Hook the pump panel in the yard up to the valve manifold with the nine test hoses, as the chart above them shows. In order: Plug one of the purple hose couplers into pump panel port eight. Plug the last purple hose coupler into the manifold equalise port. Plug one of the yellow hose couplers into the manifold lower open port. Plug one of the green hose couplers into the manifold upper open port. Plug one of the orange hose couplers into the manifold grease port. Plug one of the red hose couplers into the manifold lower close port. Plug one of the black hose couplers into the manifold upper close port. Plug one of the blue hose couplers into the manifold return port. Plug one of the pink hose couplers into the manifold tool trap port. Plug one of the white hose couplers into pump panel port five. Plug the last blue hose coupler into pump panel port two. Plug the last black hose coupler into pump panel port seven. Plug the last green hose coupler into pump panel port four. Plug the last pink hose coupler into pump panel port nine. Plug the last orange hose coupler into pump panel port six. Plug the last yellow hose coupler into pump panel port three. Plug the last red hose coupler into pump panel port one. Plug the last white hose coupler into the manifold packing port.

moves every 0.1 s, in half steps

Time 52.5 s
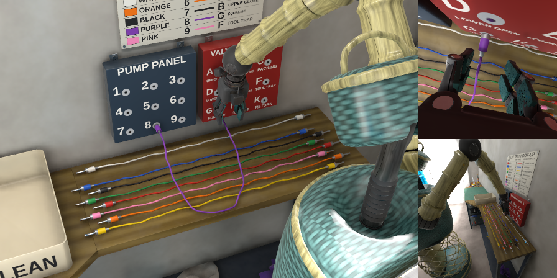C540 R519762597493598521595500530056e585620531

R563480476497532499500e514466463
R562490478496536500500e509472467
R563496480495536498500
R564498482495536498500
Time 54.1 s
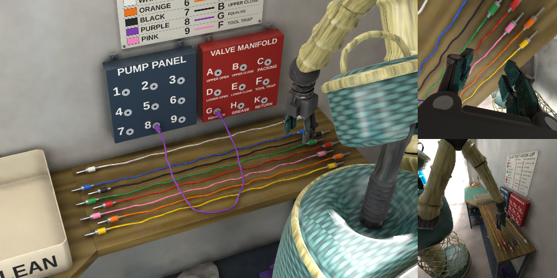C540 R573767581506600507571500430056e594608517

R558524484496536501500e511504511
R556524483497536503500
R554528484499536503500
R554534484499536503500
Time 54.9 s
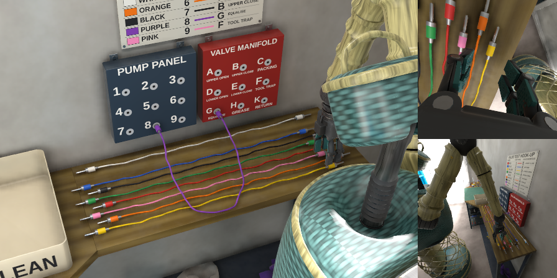C540 R595784575505600501538500407056e600614528

R507526495
hold
hold
hold
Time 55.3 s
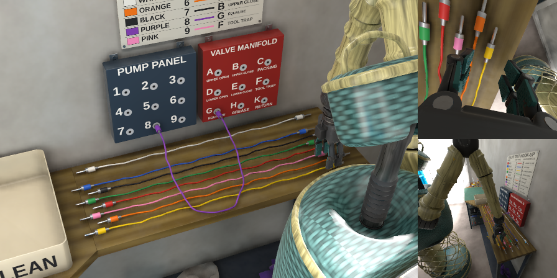C540 R595786575505600502538500407056e599616531

R501512502500500500472
R501526504
R503532503
R503530501
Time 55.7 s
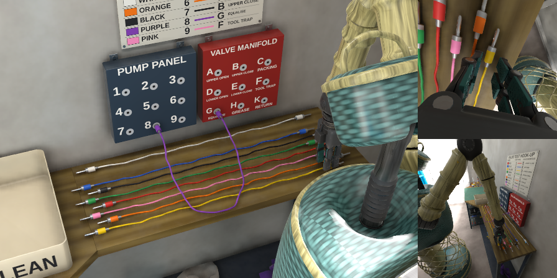C540 R596792576505600502538500407028e598620535

R500526500
R500522500
R500518500
R501512502
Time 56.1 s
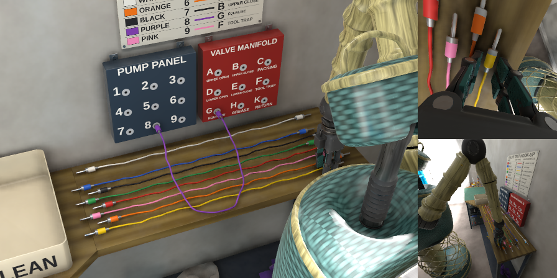C540 R596796576505600502538500407028e597624539

R500504500
hold
hold
R500504500500500500490
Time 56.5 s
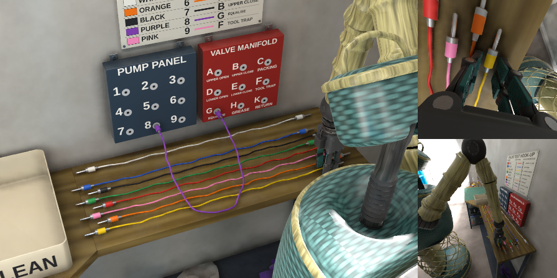C540 R596796576505600502538500407028e597624539

R500504500500500500472
hold
hold
hold
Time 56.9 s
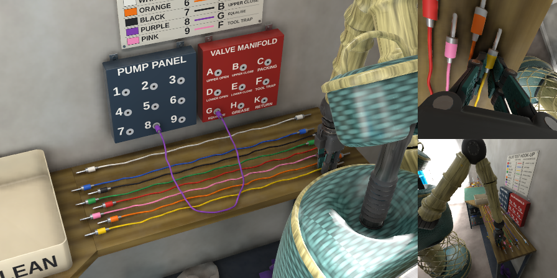C540 R596797576504600502538500407014e598624539

hold
R497480503
R495454508500498500500
R489430517500488500500e521456455
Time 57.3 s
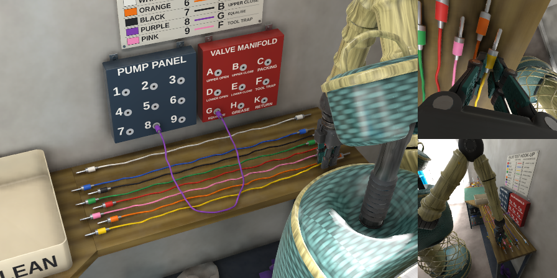C540 R595790577504600502539500408014e598621536

R484420525499480498500e529456452
R481424535499472498500e531462458
R478434538500466500500
R476438539500462500500
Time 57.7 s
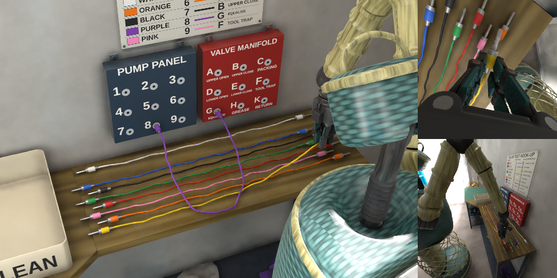C540 R591774585504600503559500419014e605612527

R474440538500462500500
R470442539500462500500
R466444541500464500500
R463446538500464500500
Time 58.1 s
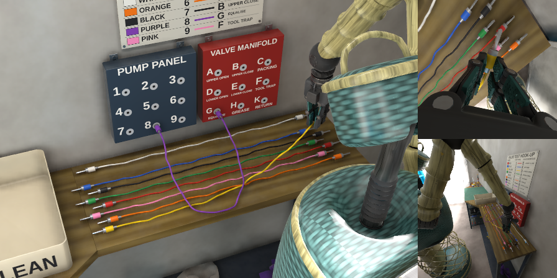C540 R584762593504600504579499439014e612609524

R458448535501462502500
R453452533501462502500e533502507
R448456531500464500500e523506510
R441462525500462500500
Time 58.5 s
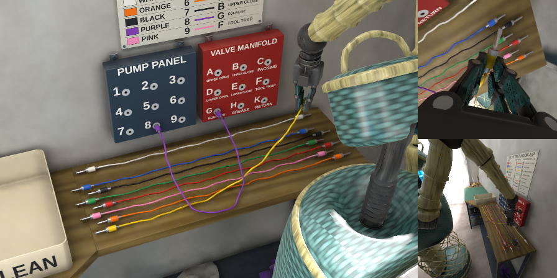C540 R574752601502600505593500463014e617609524

R436466518500462500500
R431470509500464500500
R428476502500464500500
R426484496501462502500
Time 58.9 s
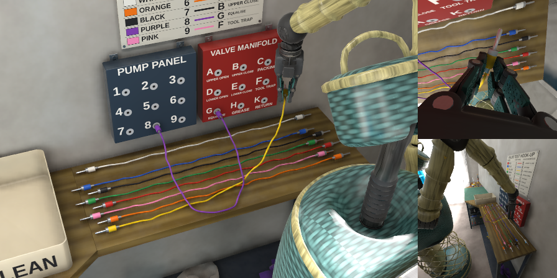C540 R559746602501600505600499491014e616611526

R425488490499462503500
R426492486498462501500e490514519
R425498484500464500500e486516518
R424502480501464502500e481514518
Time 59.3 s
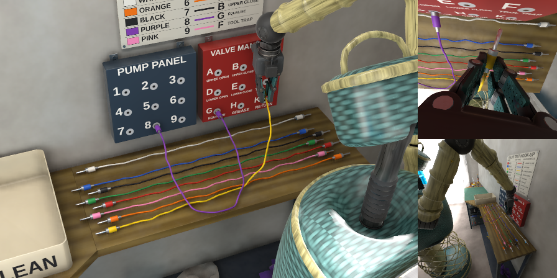C540 R543745600500600505598499519014e613614530

R424504476501464502500e476514516
R418506470500472500500e462512512
R412510467500482500500e447514507
R417514474498490501500e444512504
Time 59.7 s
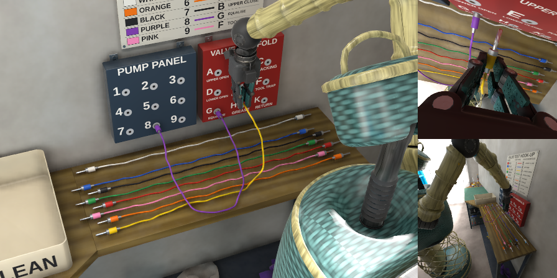C540 R525747593499600505593499537014e604617532

R431514482e448512505
R454510496e464512507
R471506507e479512508
R486504508e492508507
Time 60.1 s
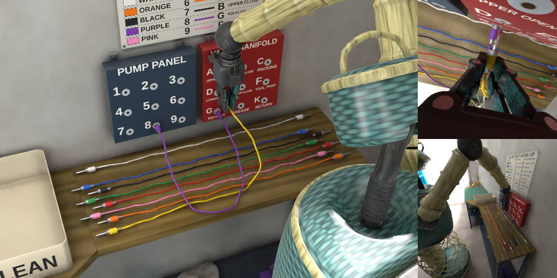C540 R515749593499600504593500537014e595620534

Re498502501
hold
hold
hold
hold
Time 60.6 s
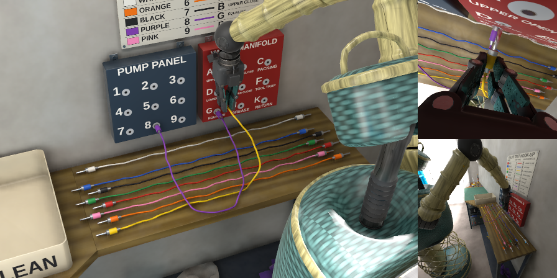C540 R515749593498600504593500537014e595620534

R500500504
R498500507
R496500512
R494500513
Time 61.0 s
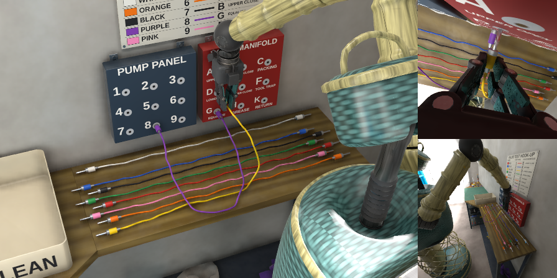C540 R515749595499600504593500537014e595621535

R492500514
R493500516503500501500
R495500515508500503500
R495500515515500505500
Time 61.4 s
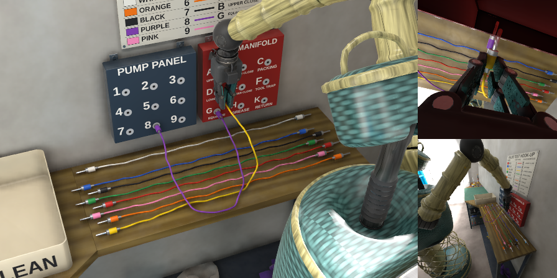C540 R514749597497600506593500538014e594622536

R491500521523502508500
R489500526528502511500
R487500533526500511500
R486498535521500509500
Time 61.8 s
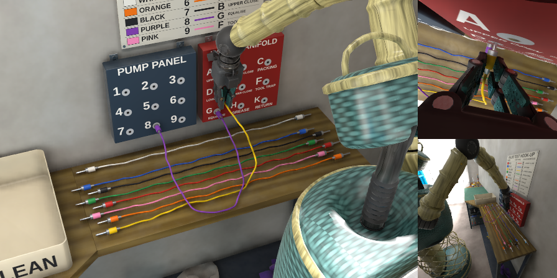C540 R513750599493598519593500537014e590618530

R483498541
R482496543e491504504
R487496533
R490496525
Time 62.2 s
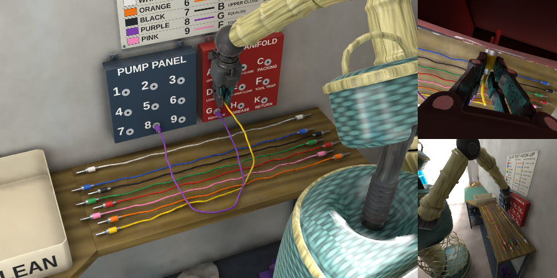C540 R512750602492598521593500537014e589619531

R494496517506500504500
R497496508503500503500
R498496505503500501500
R499496503
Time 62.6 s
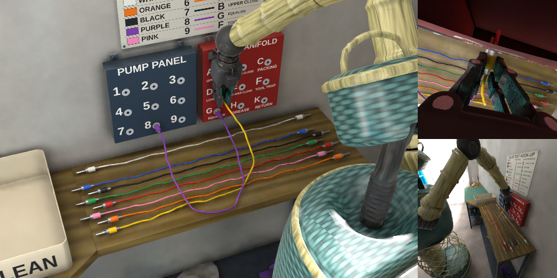C540 R512750602492598520593500537014e590618531

hold
R499496503
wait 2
R499496503503500501540
R499496503503500501540
R499496503503500501540
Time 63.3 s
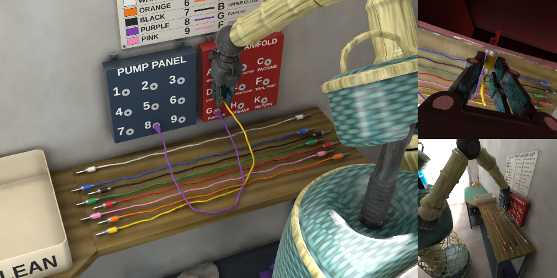C540 R512750602492597521593500537030e590618531

R499500498500500500526
hold
hold
R506490493
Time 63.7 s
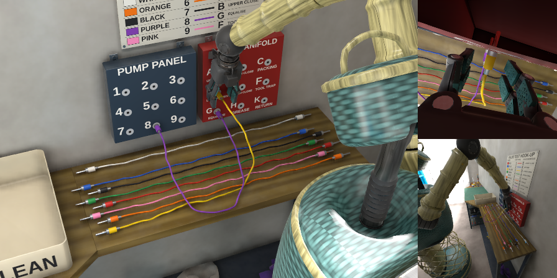C540 R512750602492597521593500537056e590618531

R518474485500502500500
R536466477500510500500
R555468475499520498500
R563478480497530499500
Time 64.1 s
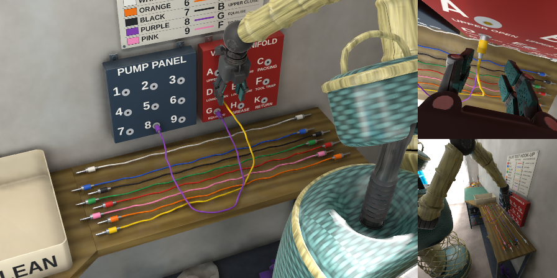C540 R519744598493597521595500530056e594612524

R563488486496534500500
R565498492495536498500
R564504495495536498500e508488482
R561506498496536500500
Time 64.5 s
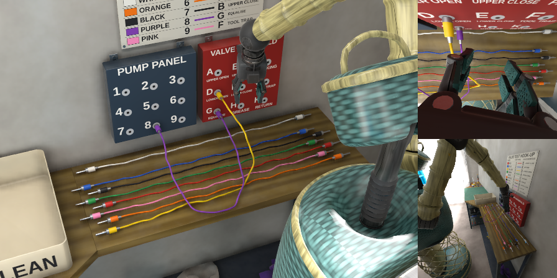C540 R533743596499598519600500505056e597608518

R562510500496538500500
R563514503496538500500
R561516502496536500500
R560520505496536500500
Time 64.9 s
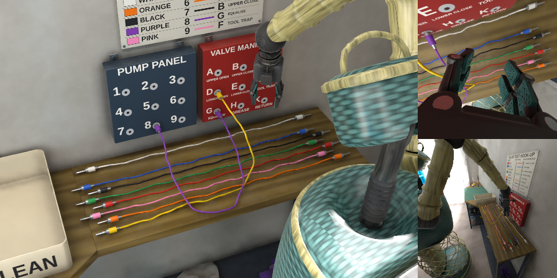C540 R547746596503599516597501477056e598607516

R559522507496536500500
R557526508496536500500e500506511
R555528509498536501500e501508515
R555532509498536501500e499510515
